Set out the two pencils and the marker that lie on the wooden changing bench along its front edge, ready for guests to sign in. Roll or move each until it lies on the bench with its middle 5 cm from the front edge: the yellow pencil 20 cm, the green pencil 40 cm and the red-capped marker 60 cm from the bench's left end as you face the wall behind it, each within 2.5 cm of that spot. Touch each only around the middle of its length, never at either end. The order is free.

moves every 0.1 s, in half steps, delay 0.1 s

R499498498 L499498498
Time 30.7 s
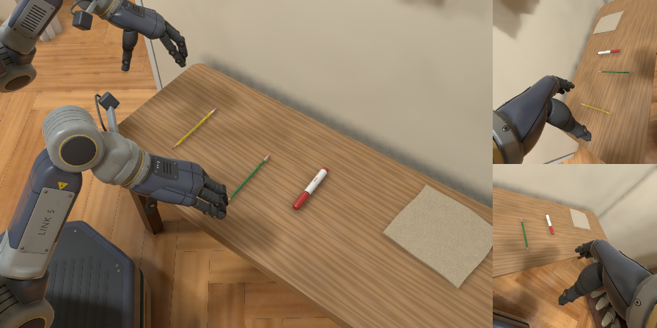C553 R471652345500600500599500514096t515488623i521606624m504606625r487607622l472604602e410657301 L449645426500600500401500486096t515512623i521394624m504394625r487393622l472396602e369648429

Lm500502500
R499500498 Li498500500m500519499r500511501l500502501
Li496500500m500544485r500542494l502524507
Li495500500m501555462r502563467l506554496
Lm502541456r503551448l507561468
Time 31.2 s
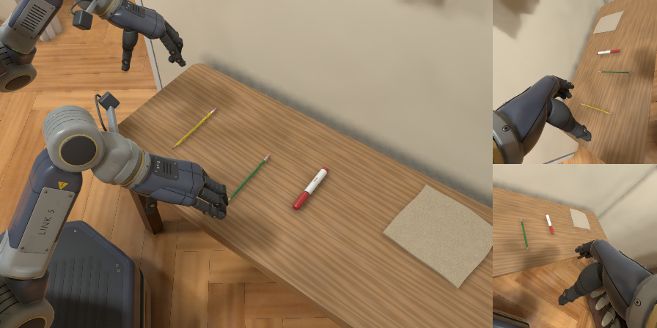C553 R471653345500600500599500514096t515488623i521606624m504606625r487607622l472604602e410657301 L449645426500600500401500486081t515512623i517394624m504439609r488437614l474423609e369648429

Li498500500m502518469l505539455
Lm501504487l501511465
Lm500501494l500499484
Lt500499500i500501500m500500495r500499495l500499494
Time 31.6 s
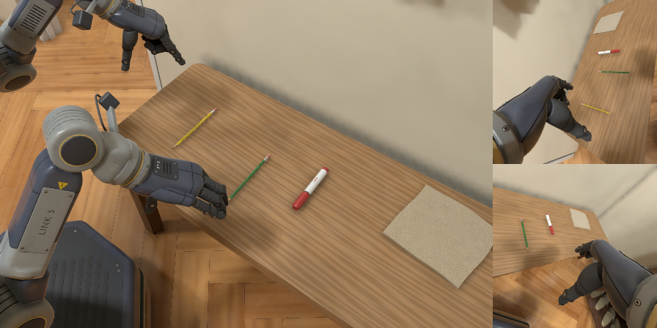C553 R471653345500600500599500514096t515488623i521606624m504606625r487607622l472604602e410657301 L449645426500600500401500486072t515512623i516395624m506456578r490461571l478461563e369648429

R491498492500490500500 L508504504500514500500t500491501i500509501l501500497
R481498482500476500500 L521514514496538501500t500487501i500511501
R473500473502466499500 L530522522494552502500t500486499i500515495r500500499
R468500469502458499500 L534522524493558501500t500488493i500514489
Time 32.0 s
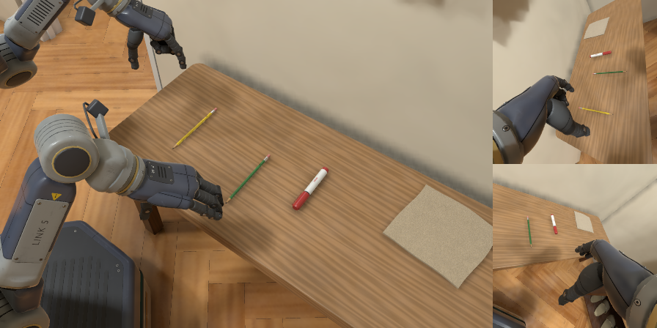C553 R468653341500600500595500530096t515488623i521606624m504606625r487607622l472604602e407659296 L453648429498600497401498511053t515499624i516408624m506456574r490460566l479461560e370645433

R465498469500456500500 L536522523493560501500t500487486i500514483
R465498469500456500500 L534522524494558499500t501489485i501511488
R468500469500458500500 L533520522494550499500t501488489i501511494
R470500472500464500500 L528518519497538500500t501488495i501510499
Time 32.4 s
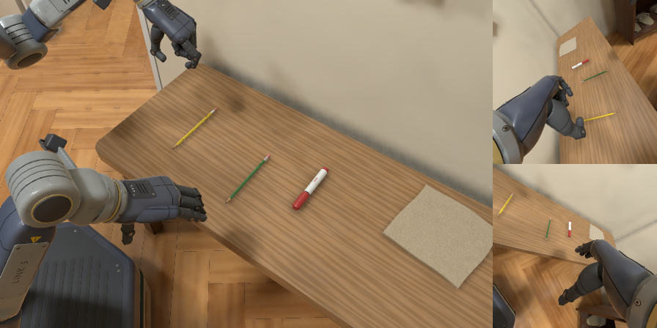C553 R460652335501600500580499560096t515488623i521606624m504606625r487607622l472604602e401661290 L461653434495600493414499552029t516484609i516425608m506456574r490460566l479461560e377638441

R481500482501476502500 L517512512499524498500t501491498i501506500
R491500492501490502500 L507504505t501492499i501505500
Lt500502499i501503499r500500499l500500499e498494504
R499498498 Lt500496498i501509496m500500498r500500497l500500498
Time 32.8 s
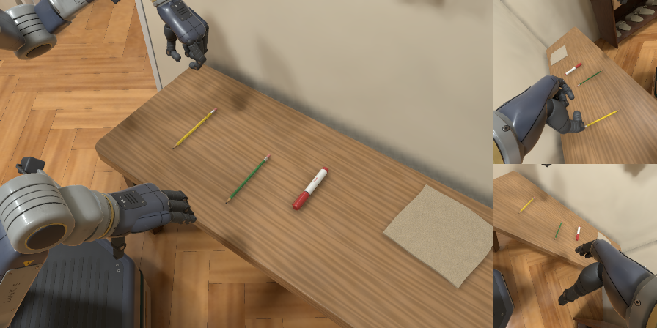C553 R458652333500600501573499569096t515488623i521606624m504606625r487607622l472604602e400661288 L464655436495600493420500561015t517474606i518433608m506456574r490460566l479461560e380636443

Lt500499500i500501500m500500501r499500500l500499500
Lm500500501r500500501l500500501
Lt500499500i500500501m500500501r500500501l500500501
Lt500493497i501508496m500500497r500500498l500500498
